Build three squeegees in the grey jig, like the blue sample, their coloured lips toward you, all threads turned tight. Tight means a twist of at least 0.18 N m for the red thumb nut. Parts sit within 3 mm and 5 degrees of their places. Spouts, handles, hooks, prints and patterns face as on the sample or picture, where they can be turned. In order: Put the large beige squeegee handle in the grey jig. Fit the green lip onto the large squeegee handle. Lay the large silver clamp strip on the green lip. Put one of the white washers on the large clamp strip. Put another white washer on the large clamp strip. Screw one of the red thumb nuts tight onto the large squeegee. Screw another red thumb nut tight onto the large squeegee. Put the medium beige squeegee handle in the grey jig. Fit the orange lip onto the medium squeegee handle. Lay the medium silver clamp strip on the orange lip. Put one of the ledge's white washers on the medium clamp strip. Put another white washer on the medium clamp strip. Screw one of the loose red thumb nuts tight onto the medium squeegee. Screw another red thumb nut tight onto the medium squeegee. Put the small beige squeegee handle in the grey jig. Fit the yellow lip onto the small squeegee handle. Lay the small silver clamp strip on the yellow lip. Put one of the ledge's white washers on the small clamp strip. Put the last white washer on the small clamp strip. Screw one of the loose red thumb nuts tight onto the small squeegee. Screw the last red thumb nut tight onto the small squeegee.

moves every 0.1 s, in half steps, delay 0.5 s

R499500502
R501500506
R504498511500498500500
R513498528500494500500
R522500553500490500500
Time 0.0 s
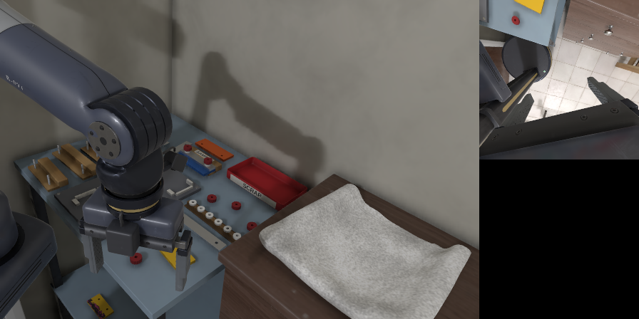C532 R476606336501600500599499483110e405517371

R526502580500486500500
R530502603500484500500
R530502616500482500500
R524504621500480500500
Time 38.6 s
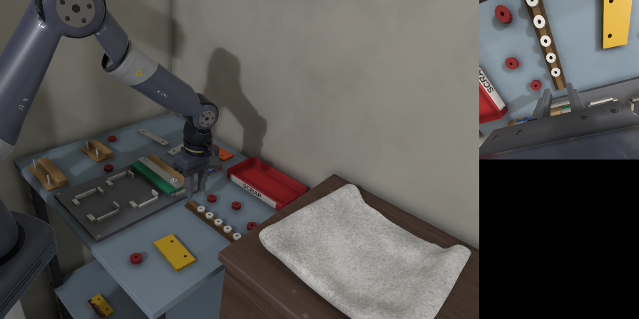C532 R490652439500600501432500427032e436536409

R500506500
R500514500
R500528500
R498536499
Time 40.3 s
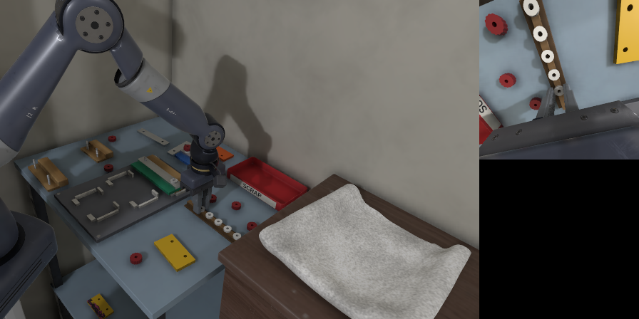C532 R491660438500600500432501427019e440540411

R436454559
R423474571
R419490576
R415498578
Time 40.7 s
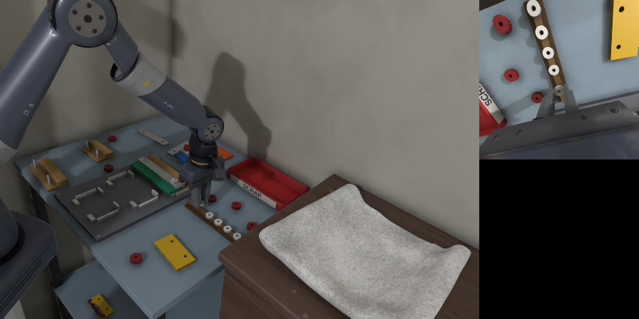C532 R489653440501600501432501427019e435536410

R418500578
R417500579
R419502576
R425508568
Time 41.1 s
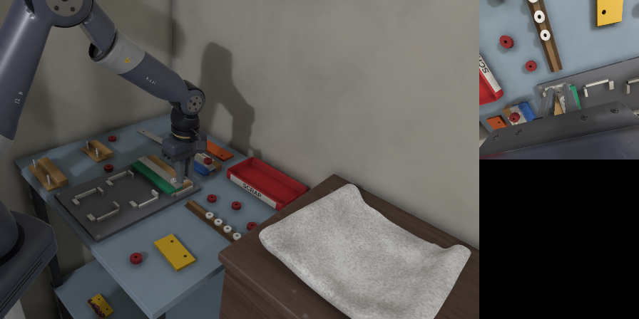C532 R474646455501600500432501427019e425531415

R437512557
R459508539
R479502519
R493500505
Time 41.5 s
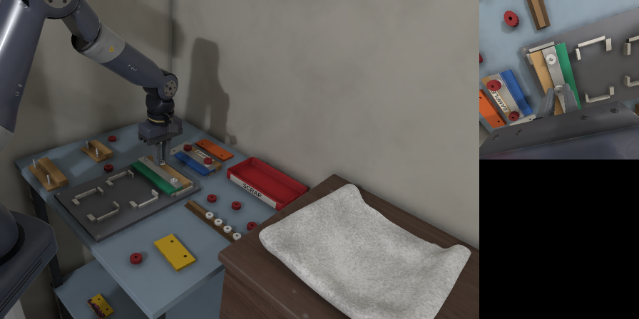C532 R455647472501600500432500427019e417531423

R497500500
hold
hold
R500502497
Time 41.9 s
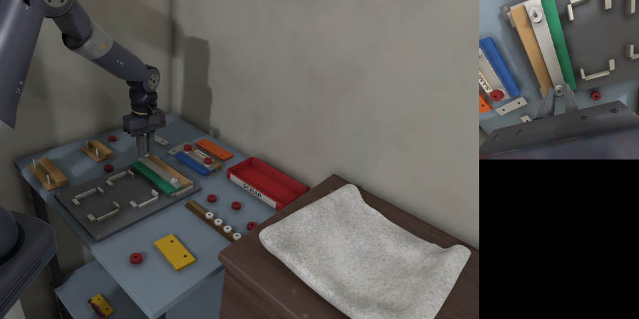C532 R446648481500600500432500427019e413533428

R500506497
R501510498
R500516500
R500518500
R498518499
R498512499
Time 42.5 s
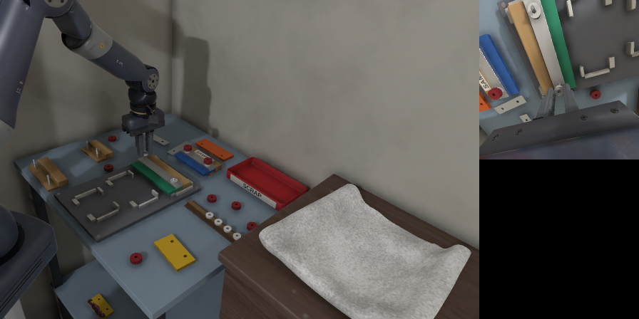C532 R445649482500600501432500427019e413533429

R498508499
R500504497
hold
hold
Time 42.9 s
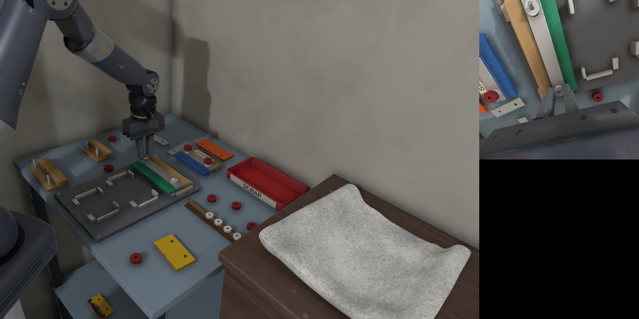C532 R446653482500600501432500427019e414535430

R500500500500500500510
R500500500500500500509
hold
hold
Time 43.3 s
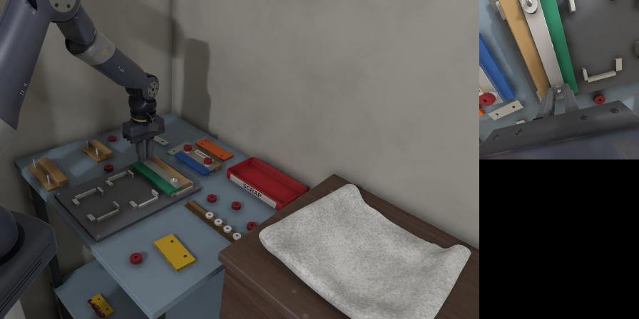C532 R446654482500600501432501427019e414535431

R500492497
R500482497500498500500
R509474492500488500500
R525470484500470500500
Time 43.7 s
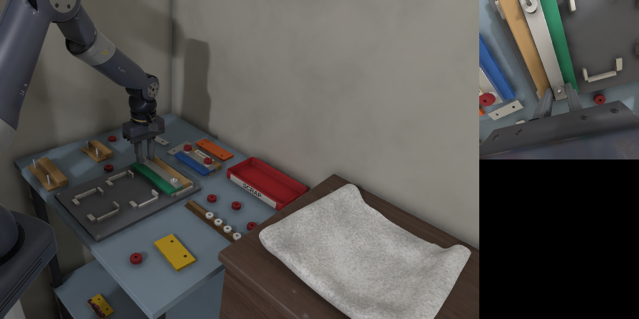C532 R446654482500600501432501427028e414535431

R547476473500442500510
R570488461500414500500
R581498452500398500500
R587500449500392500500
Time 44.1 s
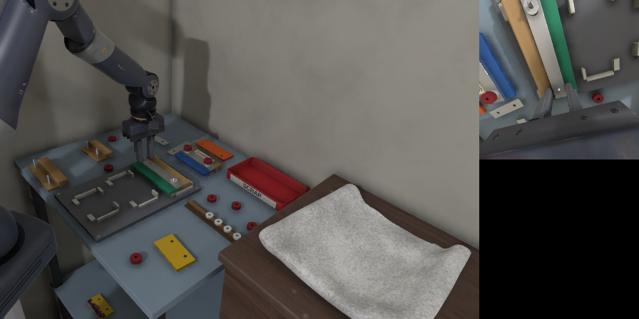C532 R446651481500600501434500425028e414534429

R588500447500388500500
R588498447501386498500
R587498449500388497500
R587500449498388499500
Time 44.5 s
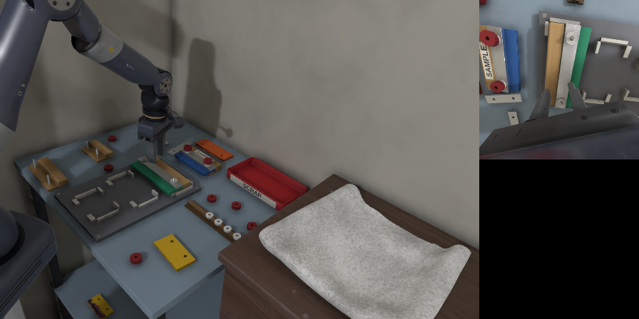C532 R460648474500600501485501401038e419533424

R584508452498392499500
R577520454500398500500
R560522463501420498500
R537514476501450498500
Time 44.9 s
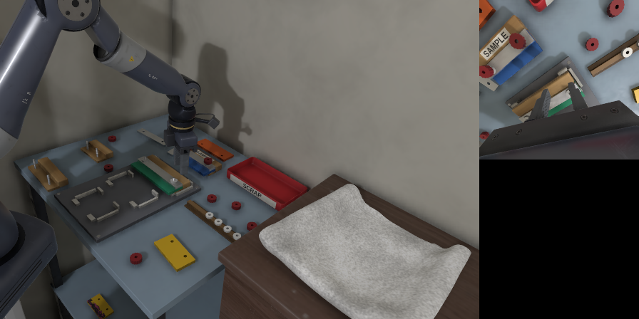C532 R479648462500600501563501423038e429536420

R516504490498476499500
R505500497498490499500
hold
hold
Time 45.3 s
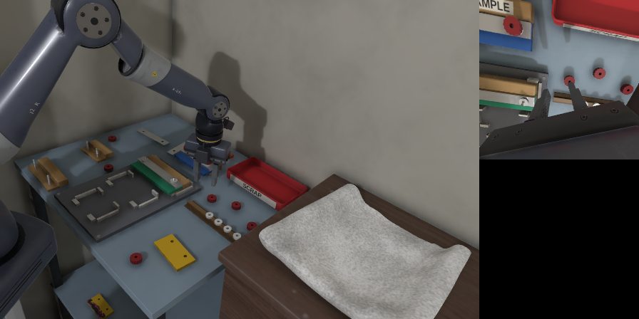C532 R495652453500600501599500484038e439541416

R497502500
R497508500
R498522499
R498532499
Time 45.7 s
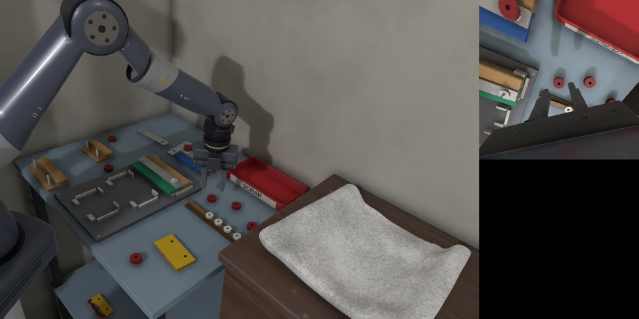C532 R498652451500600500600500495038e440542416

R498536499
R498536499
R500526500
R500512500500500500462
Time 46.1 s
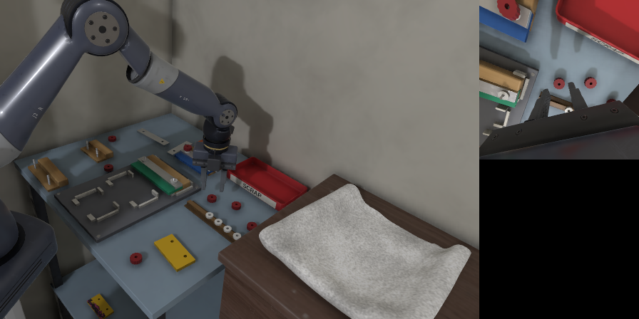C532 R498655452500600500600500495038e441544417

R498504499
R498500499
hold
hold
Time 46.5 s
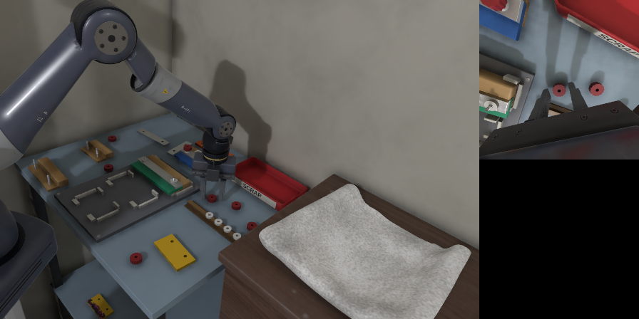C532 R498662452500600500600500495038e444547418

R498490499
R497476500501498498500
R492452501500484500500
R483432502500464500500
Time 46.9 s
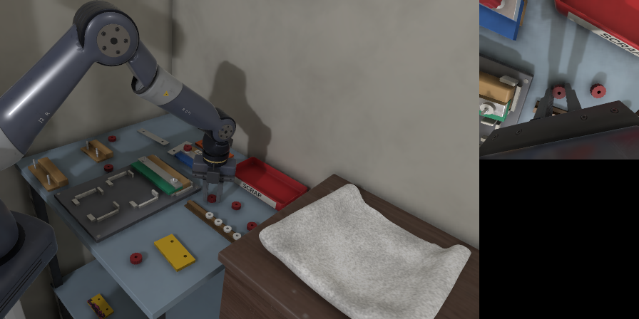C532 R498663452500600500600500495025e444548418

R471430505500436500500
R460444509500412500500
R454466510500398500500
R451486510500392500500
R451498510500394500500
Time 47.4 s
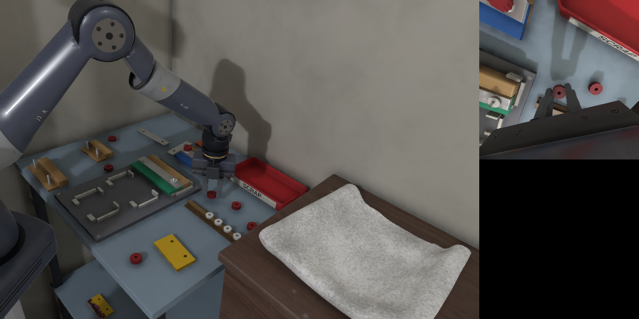C532 R497656452500600500600500504025e440542416

R453498511500392500500
R454500510500392500500
R453502511500394500500
R454506510500400500500
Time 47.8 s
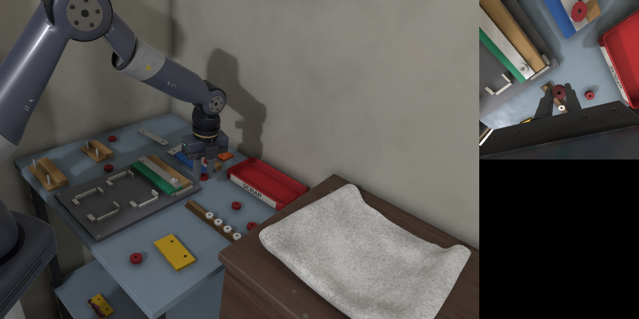C532 R488646454501600501576499565025e432535415

R461510507500410500500
R473508504500438500500
R486504502500468500500
R494500501500486500500
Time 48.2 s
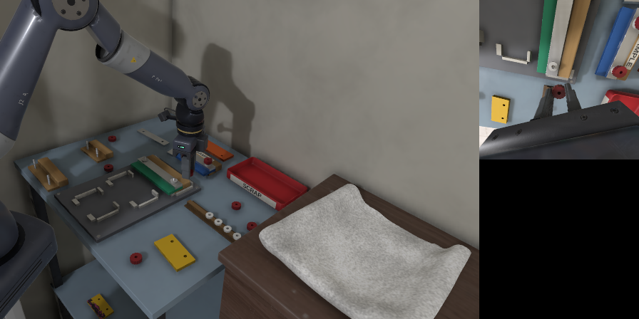C532 R478646456500600501506499600025e426532416

hold
hold
hold
R498502499
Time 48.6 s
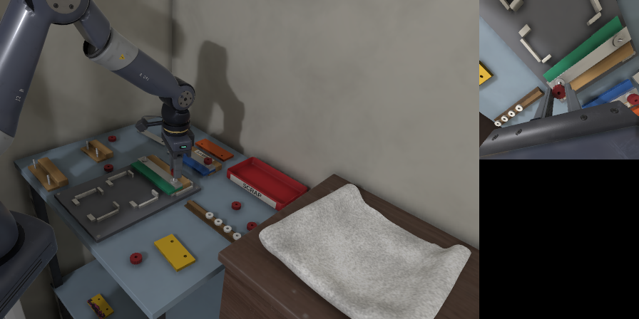C532 R471648458500600501452500588025e424531417

R498504499
R500510497
R500514497
R498514499
R498512499
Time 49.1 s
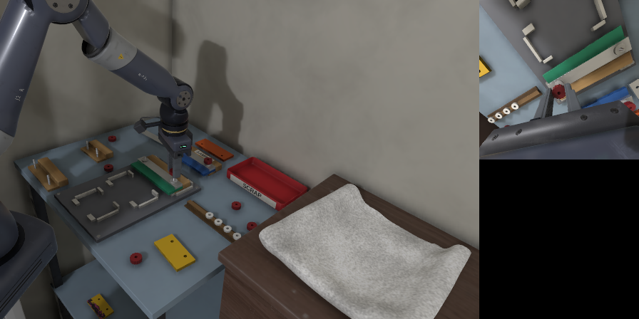C532 R470648458500600501449500586025e424531417

R500510500
R500508500500504500500
R500504500500528500500
R500504500500558500500
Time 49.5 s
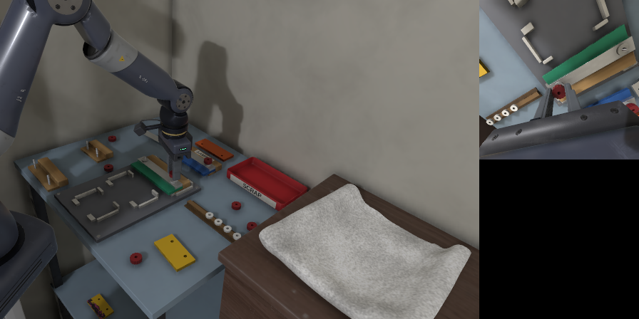C532 R470650458500600500449500586025e425532417

R500504500500584500500
R500504500500604500500
R500504500500610500500
R500504500500612500500
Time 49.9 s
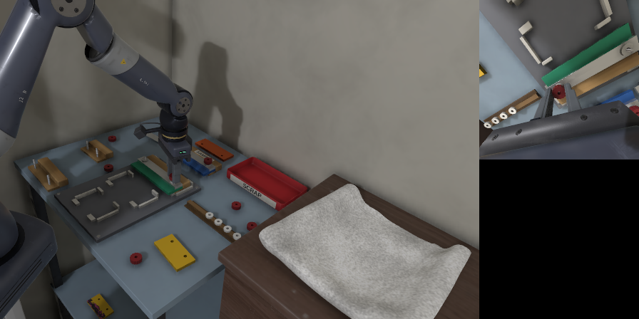C532 R470652458500600500452500588024e426533418

R500504500500614500500
R500504500500612500500
R500504500500612500500
R500504500500614500500
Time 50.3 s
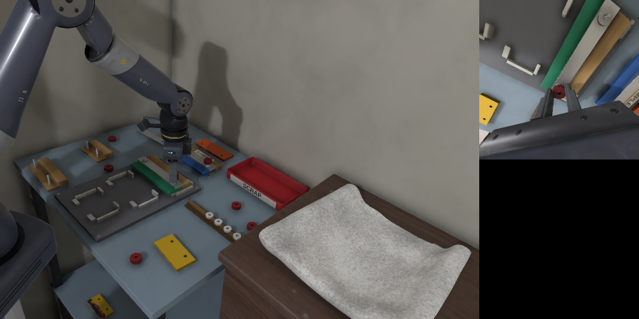C532 R470652458500600500515500599024e426533418

R500504500500614500500
R500504500500612500500
R500504500500612500500
R500504500500616500500
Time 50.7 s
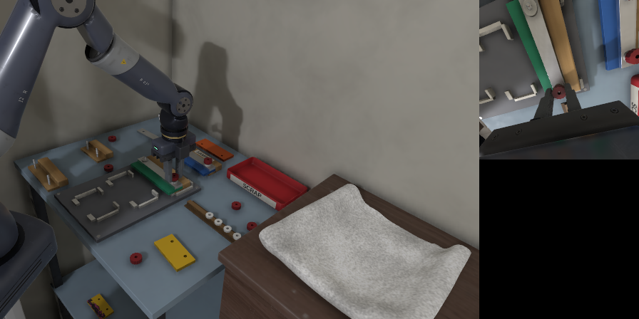C532 R470652458500600500583500556024e426533418

R500504500500612500500
R500504500500614500500
R500502500500612500500
R498502499500612500500
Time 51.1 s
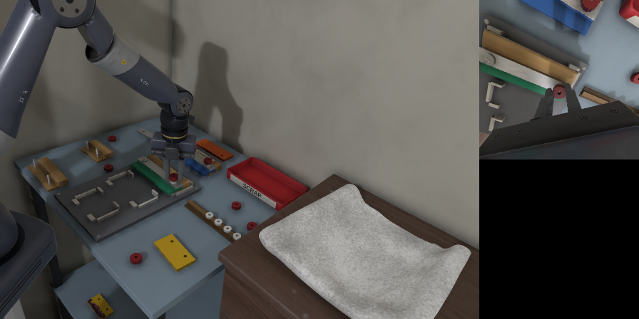C532 R470652458500600500597500476024e426533418

R498502499500614500500
R498502499500612500500
R498502499500614500500
R498502499500612500500
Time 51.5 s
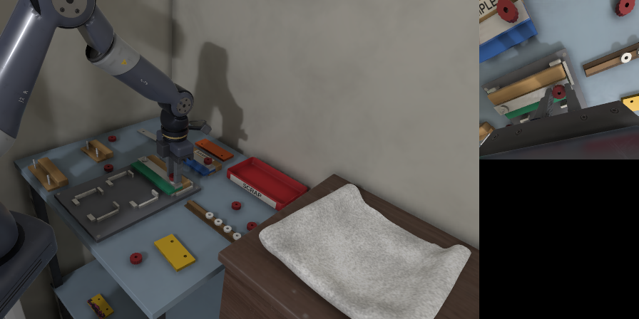C532 R471652458500600500547500412024e426533418

R498502499500614500500
R498502499500612500500
R498502499500612500500
R500502500500612500500
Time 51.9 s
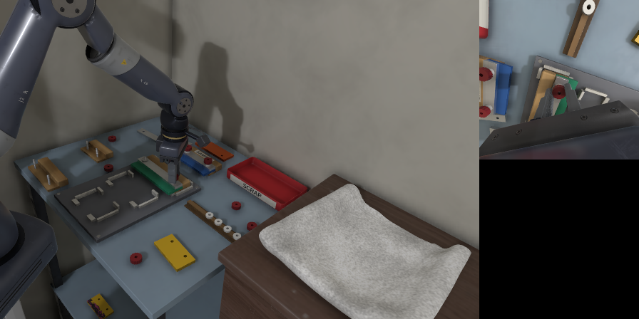C532 R471652458500600501467501406024e426533418

R500502500500614500500
R500502500500612500500
R500502500500596500500
R500502500500574500500
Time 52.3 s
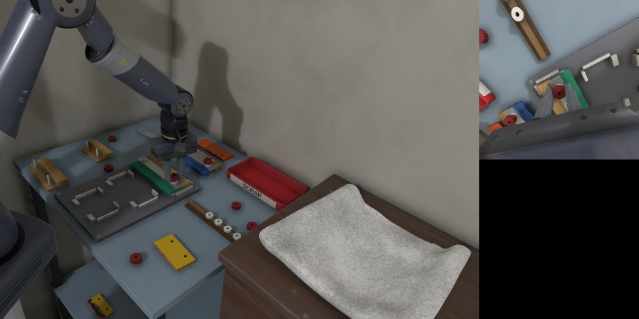C532 R471652458500600501408501461024e426533418

R500502500500542500500
R500502500500516500500
hold
hold
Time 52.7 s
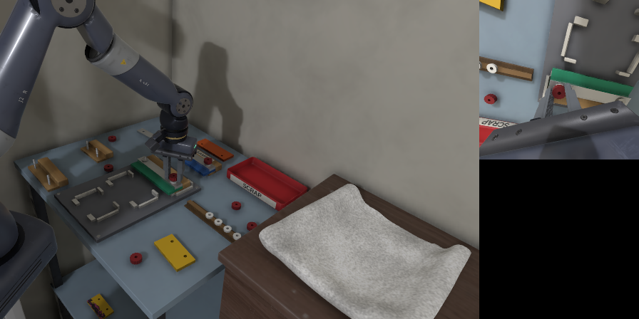C532 R470652458500600501408500540024e426533418

R500502500500500500510
R500502500500500500509
hold
hold
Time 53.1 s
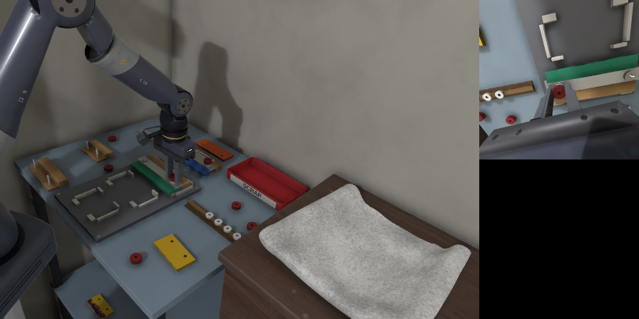C532 R470652458500600501422500562024e426533418

R498498499500478500500
R498498499500434500500
R498500499500400500500
R500500500500388500500
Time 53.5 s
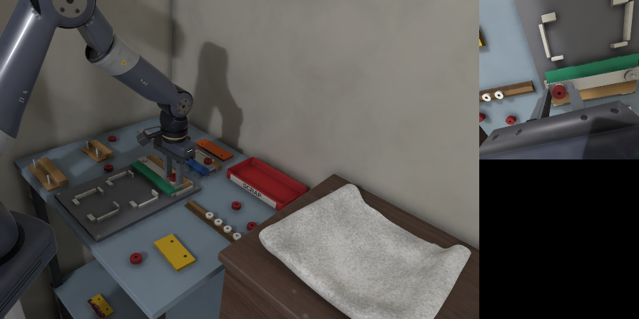C532 R470652458500600500422500562033e426533418

R500498500500382500500
R500498500500380500500
R498498499500380500500
R498500499500380500500
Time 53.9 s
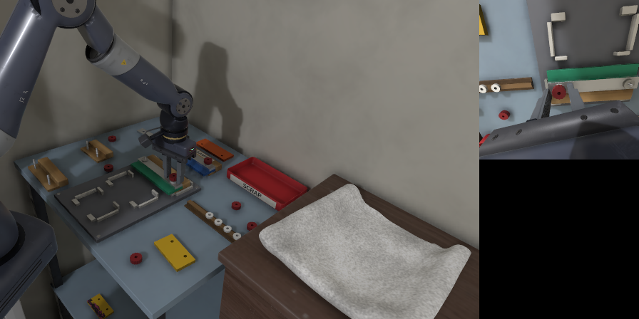C532 R470652458500600500406500535033e426533418

R501500498500380500500
R501500498500382500500
R500498500500384500500
R498498499500382500500
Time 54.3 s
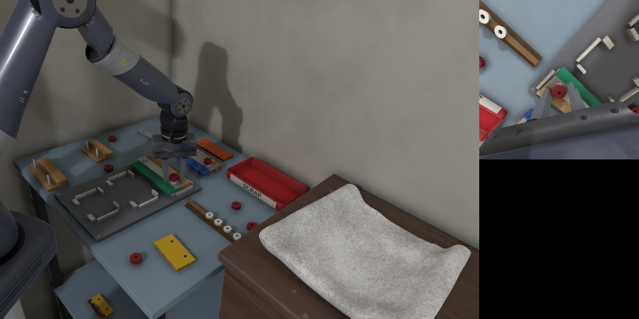C532 R470652458500600500413501450033e426533419

R498498499500378500500
R498500499500380500500
R500500500500380500500
R500500500500382500500
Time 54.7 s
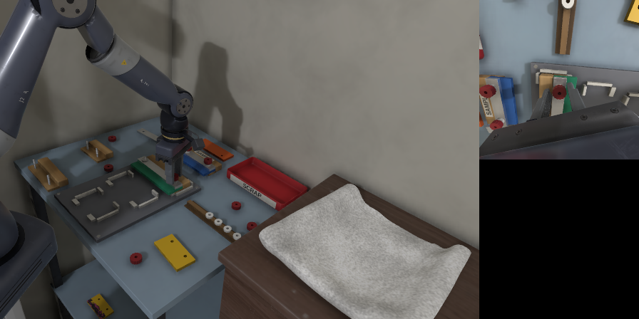C532 R471652458500600501484501401033e426533418

R498498499500382500500
R500498497500380500500
R500500497500382500500
R500500500500380500500
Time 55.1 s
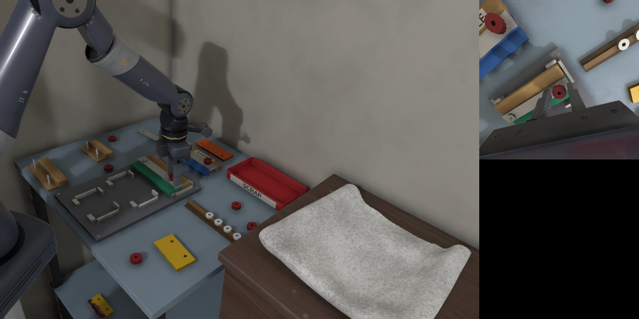C532 R470652458500600501567500426033e426533418

R500498500500382500500
R498498499501390498500
R498500499501416498467
R498500499500458500500
